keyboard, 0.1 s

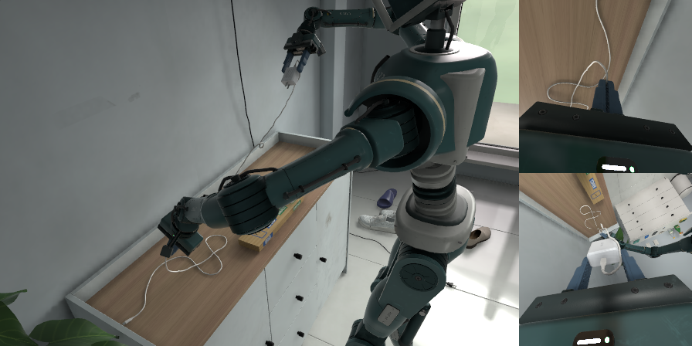R 84 327 1234, -41 62 -67, 75 -18 -63, 52. L -297 676 779, -47 83 32, -71 -56 43, 2. Base. Camera 809, -4 50 86, 100 8 0

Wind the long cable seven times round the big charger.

R> k1 e1 l1 x40 L> x2
